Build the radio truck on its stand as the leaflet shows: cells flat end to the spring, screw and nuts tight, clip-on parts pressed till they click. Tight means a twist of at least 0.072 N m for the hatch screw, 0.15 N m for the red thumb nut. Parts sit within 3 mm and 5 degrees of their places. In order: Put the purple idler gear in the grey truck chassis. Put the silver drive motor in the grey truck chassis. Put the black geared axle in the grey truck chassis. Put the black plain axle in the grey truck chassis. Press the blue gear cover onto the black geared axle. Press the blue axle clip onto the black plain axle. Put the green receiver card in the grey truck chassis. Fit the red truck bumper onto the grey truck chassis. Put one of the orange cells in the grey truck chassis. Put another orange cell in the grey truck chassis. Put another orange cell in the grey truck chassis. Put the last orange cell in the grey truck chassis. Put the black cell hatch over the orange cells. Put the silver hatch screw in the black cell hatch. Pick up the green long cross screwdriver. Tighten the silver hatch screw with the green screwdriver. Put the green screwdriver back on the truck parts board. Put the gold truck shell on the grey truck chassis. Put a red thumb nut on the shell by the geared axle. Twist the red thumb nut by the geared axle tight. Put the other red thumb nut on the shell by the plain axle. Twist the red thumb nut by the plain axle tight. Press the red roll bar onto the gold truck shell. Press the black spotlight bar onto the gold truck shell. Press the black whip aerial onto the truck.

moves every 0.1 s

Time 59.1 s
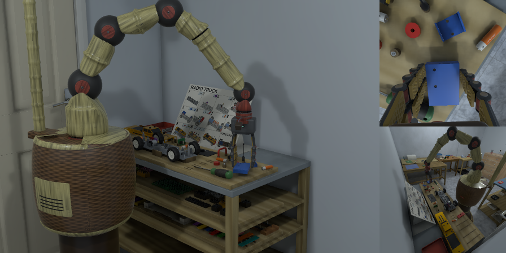C514 R552659733500600500595500470057e479514731

R481461515500495500500
R470467525500492500500
R462478532500489501500
R457489535500487501500
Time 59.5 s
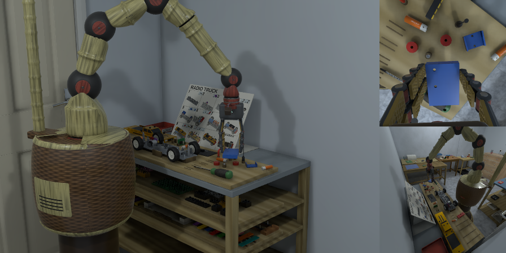C514 R541648742501600499598499480057e467503736

R457493536501487501500
R456496536501487501500
R457495536501487501500
R457494536501487501500
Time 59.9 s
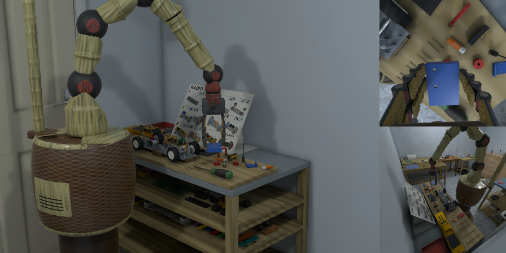C514 R524646758501600500600499499057e457497742

R456495536501487501500
R456495537501487501500
R457495537501487501500
R457495536501487501500
